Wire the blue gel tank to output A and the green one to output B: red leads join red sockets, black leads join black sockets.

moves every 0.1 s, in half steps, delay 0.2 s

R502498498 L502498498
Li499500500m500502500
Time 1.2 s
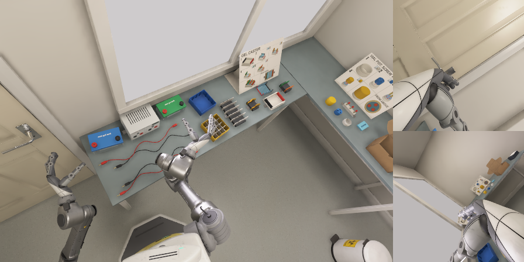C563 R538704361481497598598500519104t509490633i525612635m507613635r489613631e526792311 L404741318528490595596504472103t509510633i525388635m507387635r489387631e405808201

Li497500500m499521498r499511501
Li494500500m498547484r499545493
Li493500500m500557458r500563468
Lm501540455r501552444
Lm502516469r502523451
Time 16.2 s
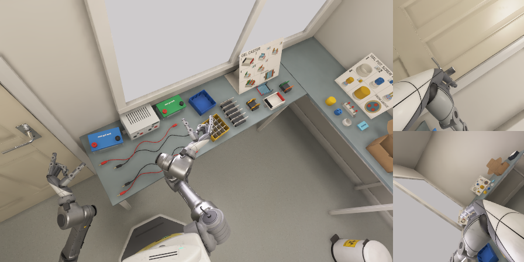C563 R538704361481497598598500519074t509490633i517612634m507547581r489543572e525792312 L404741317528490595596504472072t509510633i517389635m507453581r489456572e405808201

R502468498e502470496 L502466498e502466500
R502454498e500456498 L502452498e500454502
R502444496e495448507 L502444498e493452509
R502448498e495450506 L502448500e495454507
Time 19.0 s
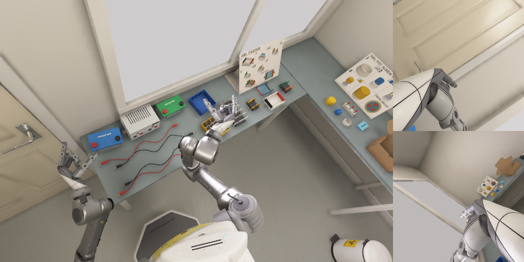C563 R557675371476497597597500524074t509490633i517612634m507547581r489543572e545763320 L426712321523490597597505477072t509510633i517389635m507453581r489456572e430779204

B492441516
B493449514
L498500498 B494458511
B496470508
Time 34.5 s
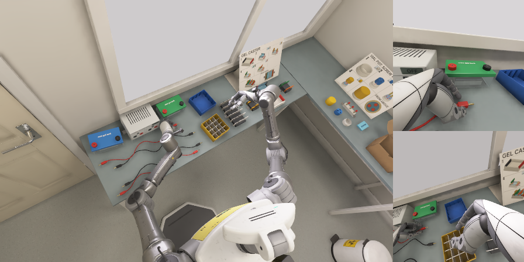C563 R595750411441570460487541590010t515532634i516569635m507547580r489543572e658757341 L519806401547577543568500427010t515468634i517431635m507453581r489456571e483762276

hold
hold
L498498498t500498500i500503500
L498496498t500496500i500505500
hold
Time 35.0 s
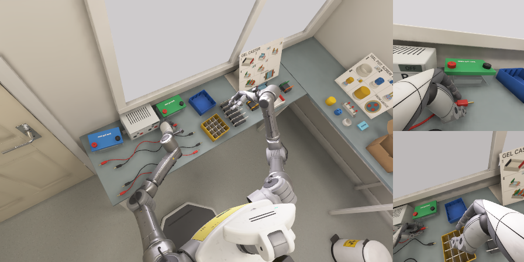C563 R595750411441570460487541590010t515532634i516569635m507547580r489543572e658756341 L519808401547577544568500427009t516467634i517431635m507453581r489456571e484763276

L500494498t500497500i500505500
Lt500497500i500505500
Lt500499500i500504500
Lt501487496i502513495m500500498r500500498
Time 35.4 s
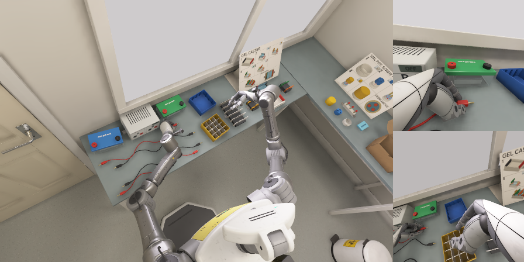C563 R595750411441570460487541590010t515532634i516569635m507547580r489543572e658757341 L519807401547577544568500427003t516464634i517437636m507453581r489456571e484763276

Lt503473489i505526487m500500496r500500497
Lt505463481i508535479r500500497
Lt504464482i507533481m500500497r500500497
L500494496t504464482i507534481m500500497r500500497
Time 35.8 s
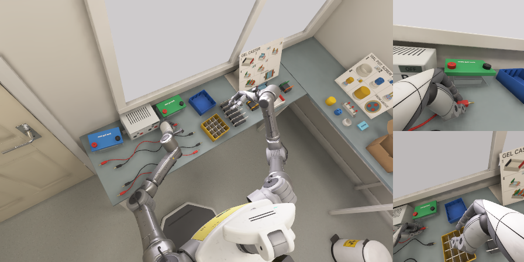C563 R595750411441570460487541590010t515532634i516569635m507547580r489543572e658757341 L519807401547577544568500427000t516462634i518440635m507453578r489456569e484763276

L505478491t504464482m500500497r500500497
L508456483500502502500t504464482i507535480m500500497r500499497e480490500
L510436481503508512500t504464482m500500497r500499497e467478504
L508428485505518523500t504464482m500500497r500499497e458466511
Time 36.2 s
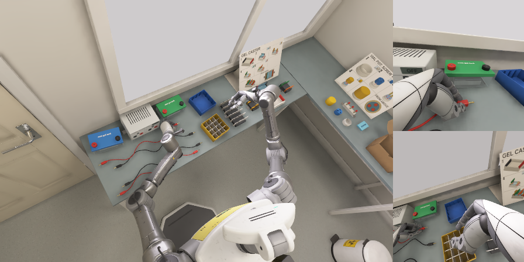C563 R595750411441570460487541590010t515532634i516569635m507547580r489543572e658757341 L520804400547577544568500427000t517462633i517439635m507453574r489456565e483763276

L500438496508526533500t504464482m500500497r500499497
L493452507510532539500t505464482m500500497
L491460511511536544500t505464482m500499497r500499498
L491462511511536544500t505464482r500499499
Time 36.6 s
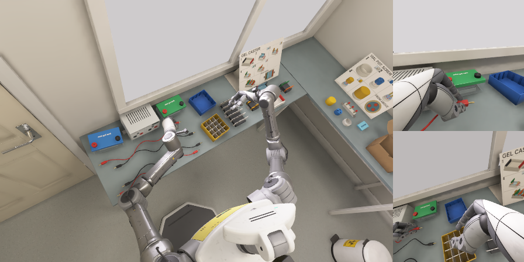C563 R595750411441570460487541590010t515532634i516569635m507547580r489543572e658756341 L520792398538583541556515419000t517462633i518439635m507453571r489455561e475757277

L491464511511534544500t505464482
L493464509511534544500t505464482e469440527
L491464509511536544500t505464482e469436527
L491464509509536543500t505464482
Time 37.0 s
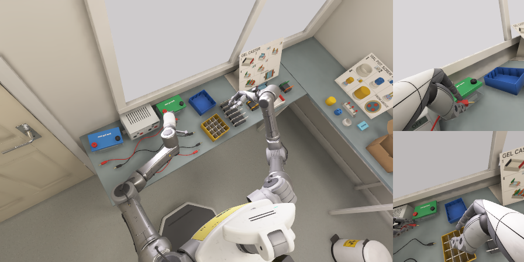C563 R595750411441570460487541590010t515532634i516569635m507547580r489543572e658756341 L518785401520589541526535410000t517462633i518439635m507452568r489454560e468747282

L489466511509534543500t505464482
L489468511511534544500t505464482
L489470511511536542500t505464482
L487472511509536541500t505464482
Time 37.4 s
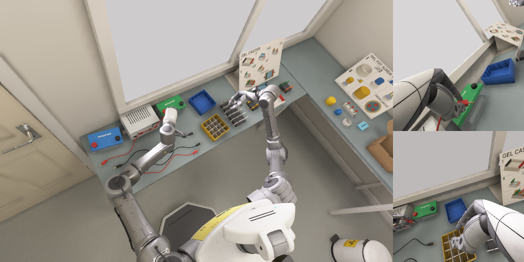C563 R595750411441570460487541590010t515532634i516569635m507547580r489543572e658756341 L515778404502589545490545411000t517462633i518439635m507451568r489453560e462734286

L484478514509534543500t505464482
L482482516511534544500t505464482
L482484516511534544500t505464482
L478488518511534544500t505464482
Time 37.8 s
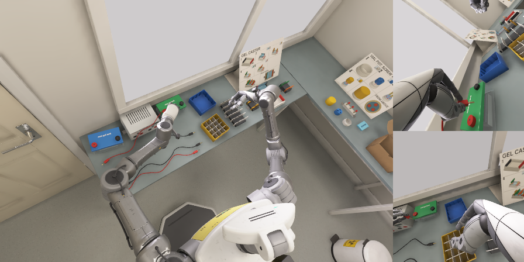C563 R595750411441570460487541590010t515532634i516569635m507547580r489543572e658756341 L512773408486584553454542422000t517462633i518439635m507451568r489453560e459723289

L476492519509534543500t505464482
L476496519509534541500t505464482
L482506514508530535500t505464482
L489522507507524529500t505464482
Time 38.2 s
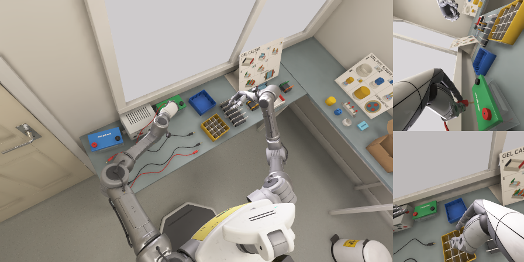C563 R595750411441570460487541590010t515532634i516569635m507547580r489543572e658756341 L506771413475573564425527440000t517462633i518439635m507451568r489453560e459716292

L494532499505518523500t505464482
L498534498504514517500t505464482
L498522496503508510500t505464482
Lt505464482
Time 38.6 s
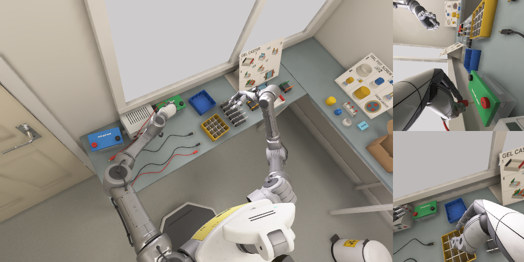C563 R595750411441570460487541590010t515532634i516569635m507547580r489543572e658756341 L504776415473564571412513454000t517461633i518439635m507451568r489453560e461719293

Lt505464482
Lt505464482
Lt505464482
Lt505464482
L500502498500500498500t506464482
L500510496t506464482
L498516496502500498500t506464482
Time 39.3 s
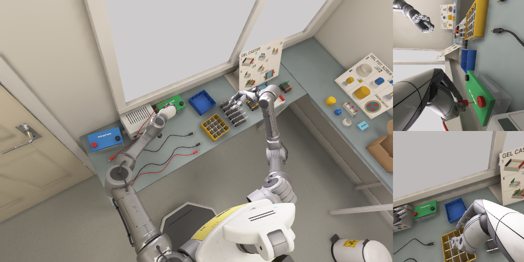C563 R595750411441570460487541590010t515532634i516569635m507547580r489543572e658756341 L504778415472563573411511456000t517461633i518439635m507451568r489453560e462722293

L498516496t506464482
L498516496t506464482
L500514498t506464482
L500510498t506464482
